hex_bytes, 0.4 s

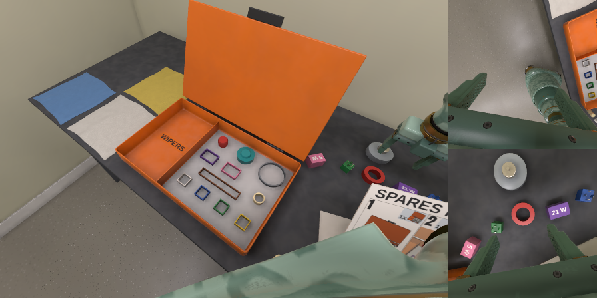R 478 473 313, 8 99 12, 80 1 -60, 77. L -463 215 192, 0 100 0, 96 0 30, 110. Base. Head -17 54. Camera 616, 0 81 58, 100 0 0

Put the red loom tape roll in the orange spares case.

8048098377FA80A8004C5800800800800800800000800800800800800
